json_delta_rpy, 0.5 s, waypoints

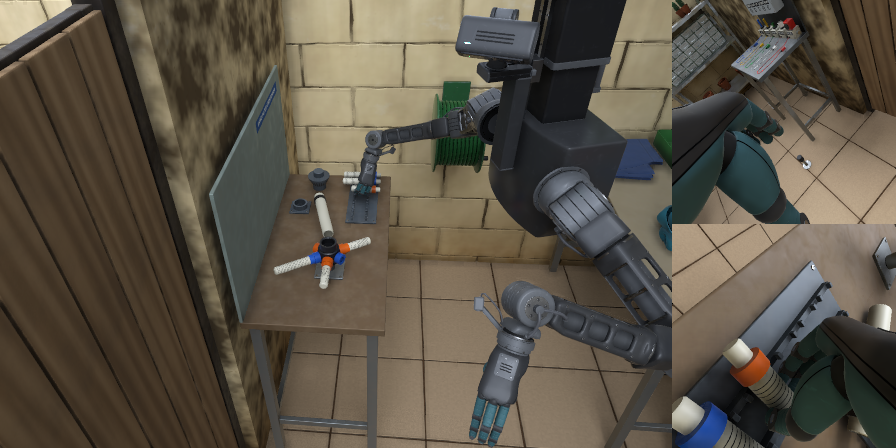R 314 -693 836, 25 -41 -88, 27 90 -35, 22, tips 16 28 124, 21 64 125, 4 65 125, -13 62 122. L 345 529 1163, 5 1 -100, -60 -80 -3, 96, tips 15 12 123, 21 -106 124, 4 -106 125, -13 -107 122. Base. Camera 679 1019 2054, -11 -77 -62, -98 18 -4

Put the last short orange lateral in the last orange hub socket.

{"right": {"position": {"x": 23.3, "y": 21.9, "z": 36.9}, "rotation": {"roll": 2.7, "pitch": -5.3, "yaw": -0.1}, "grip": 0.07, "thumb": {"thumb_x": 1.0, "thumb_y": 15.9, "thumb_z": -4.8}, "index": {"index_x": -0.9, "index_y": -9.5, "index_z": -2.2}, "middle": {"middle_x": 0.1, "middle_y": -4.5, "middle_z": -1.2}, "ring": {"ring_x": 1.0, "ring_y": -3.3, "ring_z": -1.1}}, "left": {"position": {"x": 0.0, "y": 0.2, "z": 0.2}}, "base": {"forward": 0.0, "left": 0.1, "turn_left": 0.0}}
